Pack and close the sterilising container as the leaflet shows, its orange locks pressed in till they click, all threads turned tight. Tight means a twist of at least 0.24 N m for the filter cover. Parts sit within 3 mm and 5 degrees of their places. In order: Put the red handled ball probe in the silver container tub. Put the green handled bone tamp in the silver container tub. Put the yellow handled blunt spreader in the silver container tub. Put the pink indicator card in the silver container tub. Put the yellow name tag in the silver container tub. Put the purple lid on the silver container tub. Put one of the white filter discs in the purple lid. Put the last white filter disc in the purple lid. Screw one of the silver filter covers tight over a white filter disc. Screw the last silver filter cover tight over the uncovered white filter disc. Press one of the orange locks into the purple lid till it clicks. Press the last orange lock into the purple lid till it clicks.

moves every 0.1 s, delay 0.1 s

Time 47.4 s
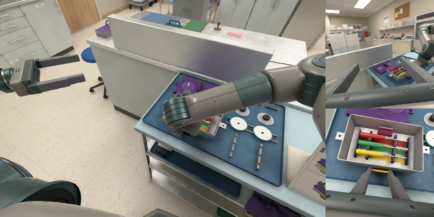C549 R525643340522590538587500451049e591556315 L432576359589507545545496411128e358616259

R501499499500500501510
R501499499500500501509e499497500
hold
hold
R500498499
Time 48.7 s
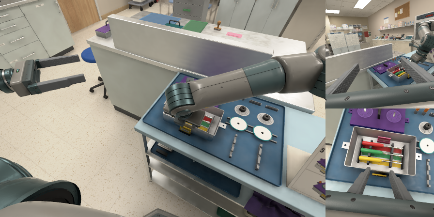C549 R527631346522590538587500451055e595547314 L432576359589507545545496411128e358617259

R524492556
R524495558501500500495
R525497558
R525499558501500500495e501504500
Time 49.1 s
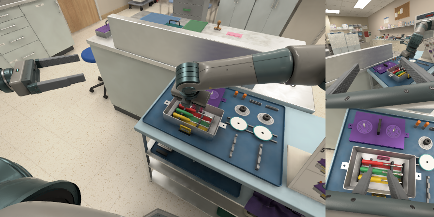C549 R535629365522590538587500451045e598546312 L432575359589507545545496411128e358616259

R525500558e496503502
R525501559e493505503
R525503559
R524505558
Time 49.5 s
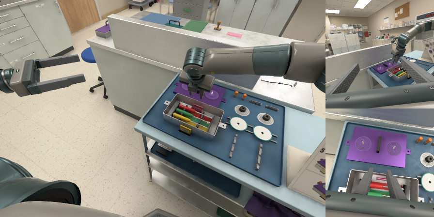C549 R542629383522590538587500450040e597547313 L432576359589507545546496411128e358617258

R523507556502500500500
R521509551502500499497
R517511539
R511511525
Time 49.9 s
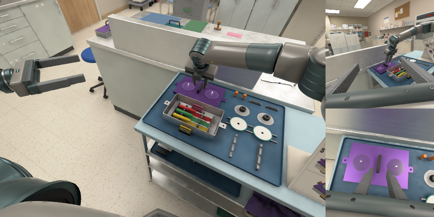C549 R551632405522590538587500450037e590553315 L432576359589507545546496411128e358617258

R506508512
hold
hold
hold
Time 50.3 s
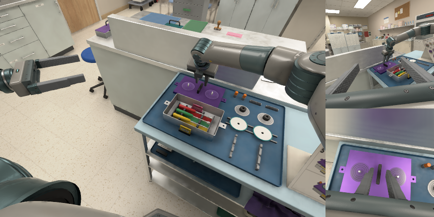C549 R554635409523589539587500450037e588555316 L432576359589507545545496411128e358617258

hold
hold
R501506499
R501513499500500500492
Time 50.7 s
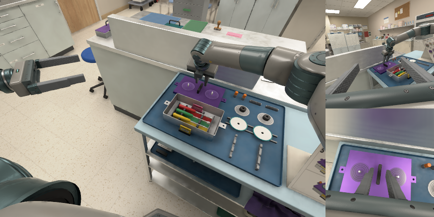C549 R554635410523589539587500450037e588556316 L432576359589507545545496411128e358617258

R500520498
R500522499
R500519499
R501515498
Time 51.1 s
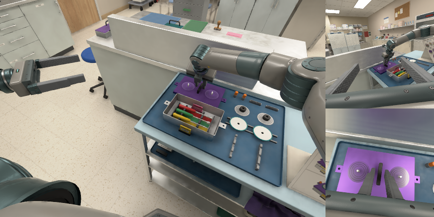C549 R553642410523589539587500450029e587559316 L432576359589507545545496411128e358617258

hold
hold
hold
R500499499501500501471
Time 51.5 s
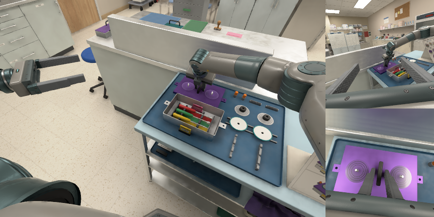C549 R554645409523589539587500450029e587562316 L432576359589507545545496411128e358617258

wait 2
R501499499500500500500
R501498499
R501490499
R500479497
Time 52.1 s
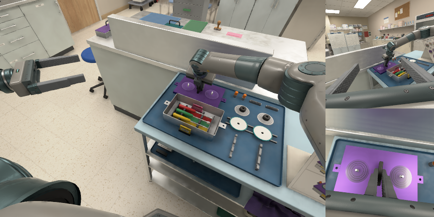C549 R553645410522589540587500450011e587562316 L432576359589507545545496411128e358617258

R498462491
R495450482
R490448468
R486454455e521464492
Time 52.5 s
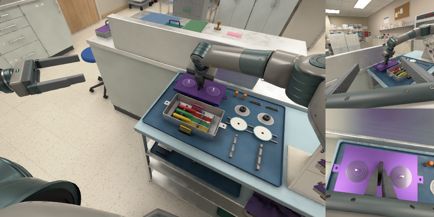C549 R553635407522589540587500450011e590555315 L432576359589507545545495411128e358617258

R483467444e521470491
R480479438e517477492
R479492435e512485494
R479500434
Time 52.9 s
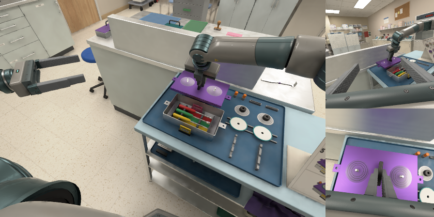C549 R547623391522589540587501450011e598544312 L432576359589507545545496411128e358617258

R480507436
R481512440
R485514452
R489513466
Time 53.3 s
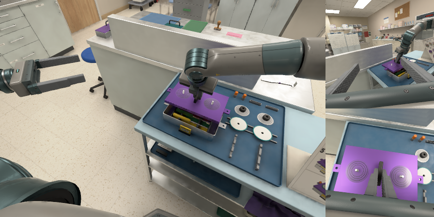C549 R540625370522589540587501450011e601543311 L432576359589507545545496411128e358617258

R494508480
hold
hold
hold
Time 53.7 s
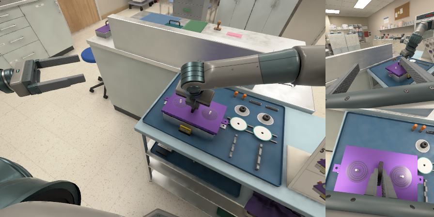C549 R537629362522589539587500450011e600545311 L432576359589507545545495411128e358617258

hold
R501502498
R500506498
R500509498
R500509499
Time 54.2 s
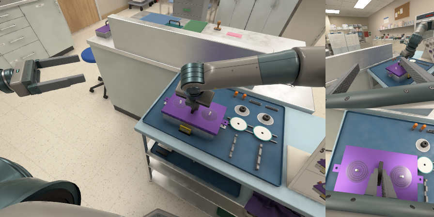C549 R537630361522589539587500450011e600546311 L432576359589507545545496411128e358617258

R501508499
R501507499e498503501
R501505498
hold
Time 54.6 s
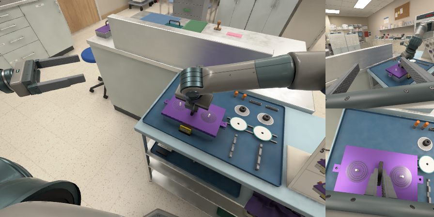C549 R537634361522589539587500450011e600548312 L432576359589507545545495411128e358617258

hold
R500499499500500500516
hold
hold
